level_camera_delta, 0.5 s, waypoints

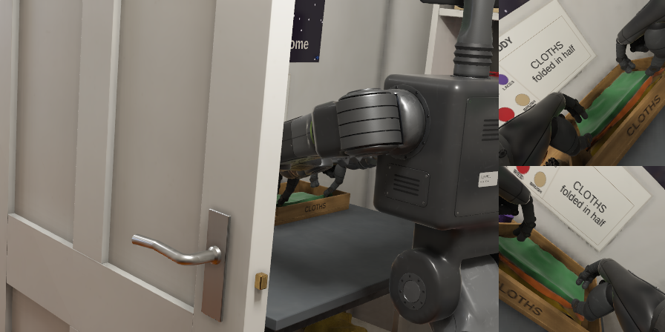R 237 478 2118, -32 92 24, -72 -40 57, 26, tips 15 26 124, 24 67 125, 6 68 125, -10 41 66, -21 39 60. L 112 479 1986, -19 92 35, 45 40 -80, 27, tips 15 -26 124, 24 -67 126, 6 -68 125, -10 -40 66, -21 -39 60. Base. Camera 537, 2 20 98, 100 -8 0

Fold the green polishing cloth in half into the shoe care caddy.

R533437447488502485501t500500500i500500500m500500501r500500500l500500500 L534437442484499492501t500500500i500500500m500500500r500500500l500500500 B500500500
